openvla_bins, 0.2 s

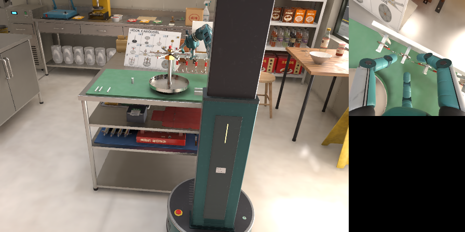R 101 -430 1944, -13 51 85, 98 20 3, 52, tips 0 -34 152, 30 17 153, -30 17 152. Base. Camera 1558, 4 -87 -49

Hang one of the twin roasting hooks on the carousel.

127 136 133 128 128 128 89 128 128 128 128 128 128 128 128 128 128 128 128
